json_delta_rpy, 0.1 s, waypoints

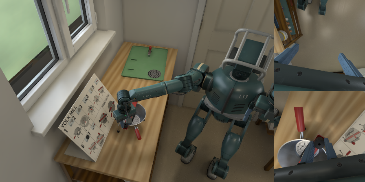R 543 -406 150, -1 0 -100, 91 -41 0, 28. L 386 157 401, 0 0 -100, 0 100 0, 110. Base. Camera 1069 30 1054, -60 -41 -69, -57 82 0

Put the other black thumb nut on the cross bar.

{"right": {"position": {"x": -0.1, "y": -0.1, "z": -2.6}, "rotation": {"roll": -0.4, "pitch": -0.5, "yaw": -38.7}, "grip": 0.00}, "left": {"position": {"x": 0.4, "y": -0.3, "z": -0.1}}, "base": {"forward": 0.2, "left": 0.5, "turn_left": 0.0}}
